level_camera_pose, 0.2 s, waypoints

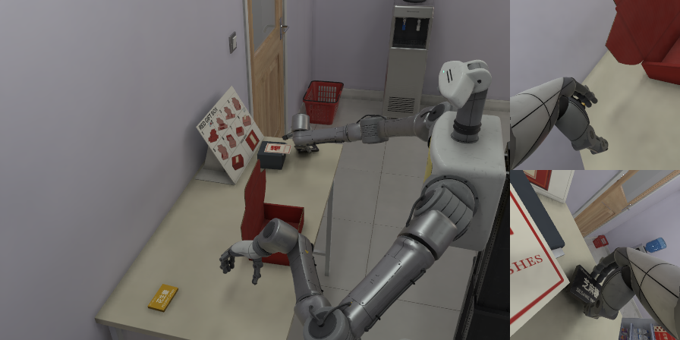R 187 1188 1988, 32 94 10, -10 -8 99, 51, tips 13 14 134, 25 81 136, 6 81 135, -11 75 131. L -87 1082 1080, -15 99 -7, 83 9 -55, 76, tips 11 -5 134, 25 -97 136, 6 -97 135, -11 -97 131. Base. Camera 2064, -3 55 83, 100 5 0
R547797747532594510490492599051t500500500i500500500m500500500r500500500 L478771520485599493583509445076t500500500i500500500m500500500r500500500 B500500500

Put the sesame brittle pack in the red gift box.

R547790747532594511490492599036t502521497i498483496m500497499 L479770520485599493583509445076
